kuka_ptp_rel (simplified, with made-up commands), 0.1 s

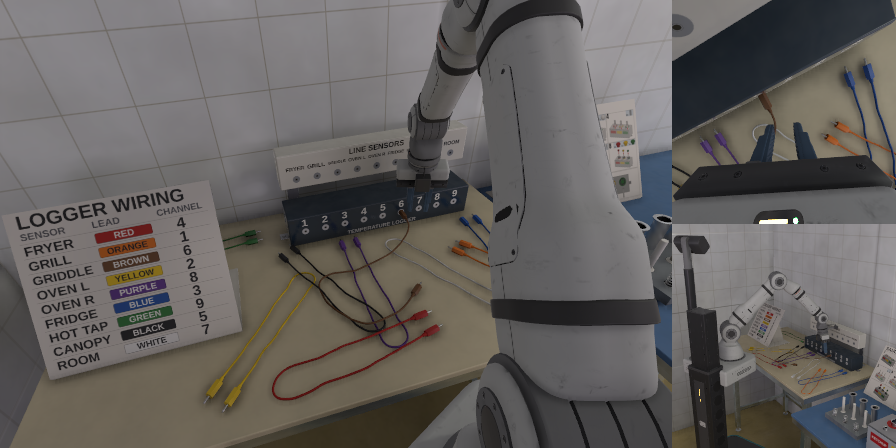R joints 40 40 97 -1 35 6, 515 -389 97, 10 -10 -99, -72 -70 0, 27. Torso joints 561. Base. Camera 70 199 568, 65 -49 -58, -63 -78 -5

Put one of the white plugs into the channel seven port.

PTP_REL {A1 0.71, A2 -1.36, A3 2.25, A4 -1.58, A5 -0.29, A6 9.02}
